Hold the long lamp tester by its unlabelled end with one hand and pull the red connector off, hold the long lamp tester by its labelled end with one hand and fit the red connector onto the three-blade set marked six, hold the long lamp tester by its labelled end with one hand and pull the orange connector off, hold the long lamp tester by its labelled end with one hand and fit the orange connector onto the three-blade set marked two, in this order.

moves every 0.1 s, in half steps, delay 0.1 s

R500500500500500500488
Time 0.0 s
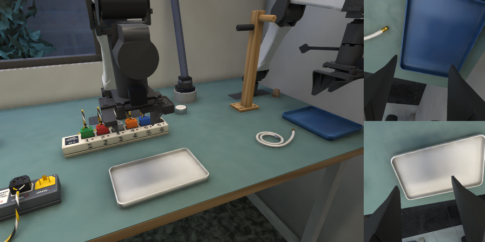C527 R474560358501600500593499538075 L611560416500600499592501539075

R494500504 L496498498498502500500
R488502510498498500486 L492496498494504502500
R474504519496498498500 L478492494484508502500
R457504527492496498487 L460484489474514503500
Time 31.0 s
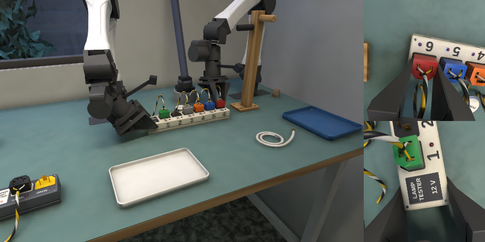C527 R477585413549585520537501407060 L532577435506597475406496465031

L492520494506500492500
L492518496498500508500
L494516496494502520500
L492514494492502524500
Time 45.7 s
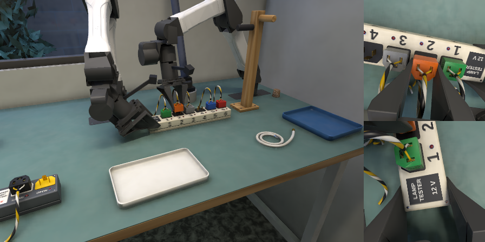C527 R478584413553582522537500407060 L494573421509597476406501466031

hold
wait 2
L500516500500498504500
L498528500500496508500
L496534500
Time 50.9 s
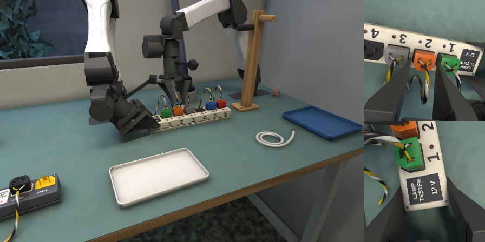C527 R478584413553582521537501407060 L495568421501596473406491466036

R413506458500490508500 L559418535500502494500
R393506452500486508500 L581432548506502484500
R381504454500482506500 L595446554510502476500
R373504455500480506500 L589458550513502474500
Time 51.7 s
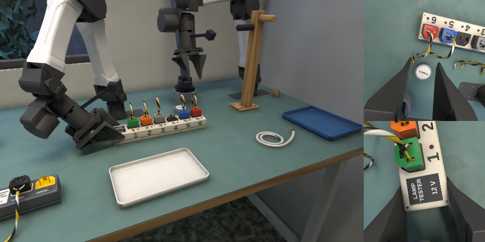C527 R451584396552582523536503407060 L509550430505597475406497467036

R381506456500478504500
R379506452500480504500
R383506454
R401504462498484504500
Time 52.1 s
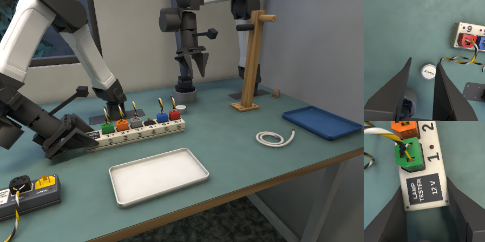C527 R435584387552581527541504409060 L511550431508597476405499468036

R425502472498486506512
R450502485
R470502495
hold
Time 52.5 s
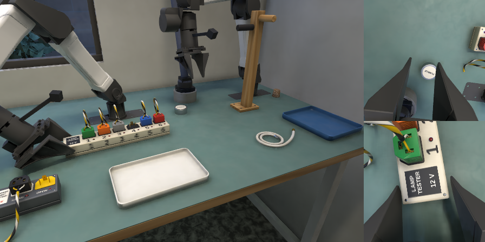C527 R422584380549583527545503411072 L511550431508597476405500468036

hold
R498498508504496498500
hold
hold
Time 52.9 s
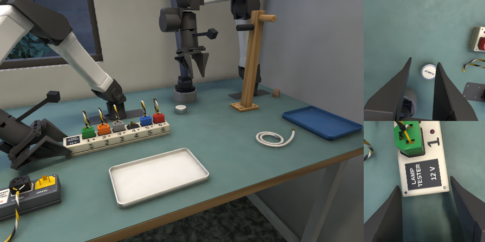C527 R421584380548583528547503412072 L511550431508597476405500468036

R498488506498498502500
R494476506494498506500
R488456502484500512500
R482438500476500518500
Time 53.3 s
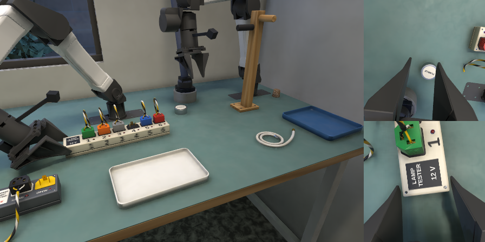C527 R421584380547584528547503412072 L511550431508597476405500468036

R480424500470502523500
R482416502465502525500
R482416502465504527500
R484422502467504525500
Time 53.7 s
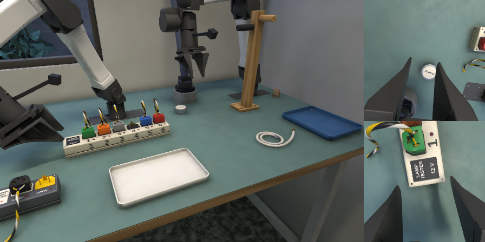C527 R418573380539591514545494411072 L511550431508597476405500468036

R486438502474502521500
R490456502480502516500
R492476502
R494488502494500506500
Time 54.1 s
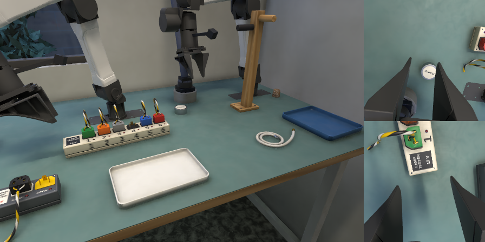C527 R417562379528596498544485411072 L511550431508597476405500468036

hold
hold
hold
hold
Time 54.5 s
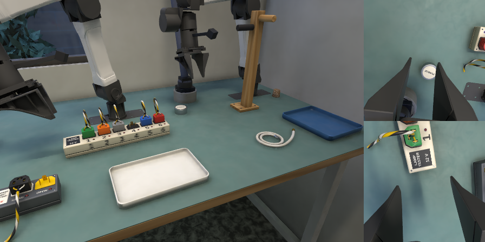C527 R416561380526596496544484411072 L511550431508597476405500468036

hold
hold
hold
hold
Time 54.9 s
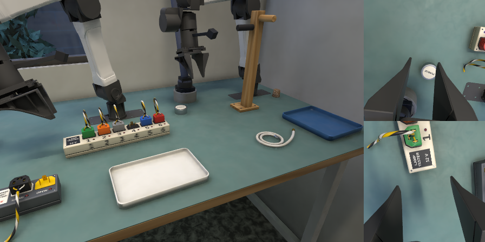C527 R416561380526596496544484411072 L511550431508597476405500468036

hold
hold
hold
hold
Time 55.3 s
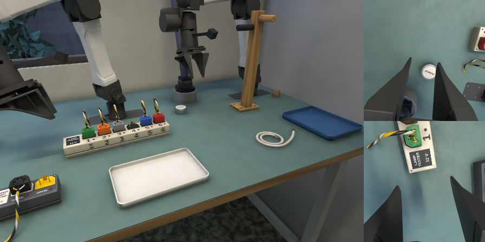C527 R416561380526596496544484411072 L511550431508597476405500468036

done
